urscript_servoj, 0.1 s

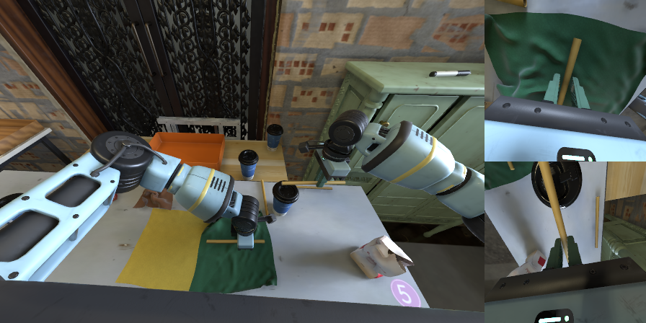R joints 89 42 -68 98 76 -100 -42, 507 -234 202, -1 0 -100, 100 6 -1, 11. L joints 104 5 -125 97 79 -56 10, 372 6 14, -1 0 -100, -100 -6 1, 22. Torso joints 460. Base. Head 3 45. Camera 161 4 630, 71 4 -71, 5 -100 0
servoj([1.5557, 0.7351, -1.1846, 1.7116, 1.3292, -1.7446, -0.7279]) # right
rq_move(230) # right
servoj([1.8190, 0.0949, -2.1810, 1.6960, 1.3730, -0.9727, 0.1771]) # left
rq_move(204) # left
set_torso([0.460])
set_base([0.000, 0.000, 0.0000])
set_head([0.0536, 0.7863])

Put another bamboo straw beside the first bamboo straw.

rq_move(237) # right
set_base([0.000, 0.000, 0.0001])
